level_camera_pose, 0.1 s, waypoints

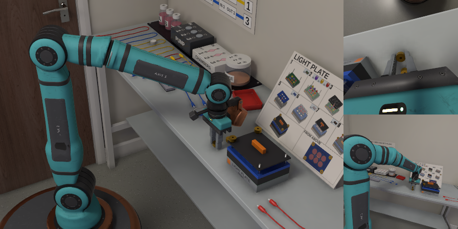R 135 1091 1438, 0 100 0, -48 0 87, 24. Base. Camera 1110, -1 56 83, 100 2 0
R534773609500600500452500587024 B500500500

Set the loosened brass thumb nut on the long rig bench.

R534773609500600500451500587000 B500499500
